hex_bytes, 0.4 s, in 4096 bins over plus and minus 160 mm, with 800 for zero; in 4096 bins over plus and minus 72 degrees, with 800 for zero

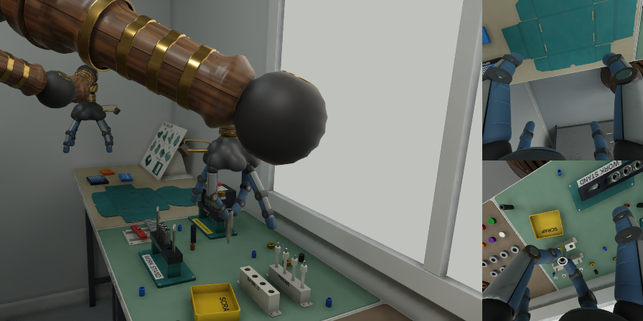R -16 301 856, 1 100 0, 67 0 74, 13, tips 0 -17 178, 125 0 173, 0 16 178, -126 0 172. L -610 279 1529, 0 100 0, 88 0 -48, 195, tips 0 110 179, 110 0 179, 0 -110 179, -110 0 179. Camera 520, 1 20 98, 100 -4 0

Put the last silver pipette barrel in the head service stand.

C4772060B800800800FFF8008008007BD80081A8008008008638008337FF8047FE800800800000800800800800800800800800800800800800
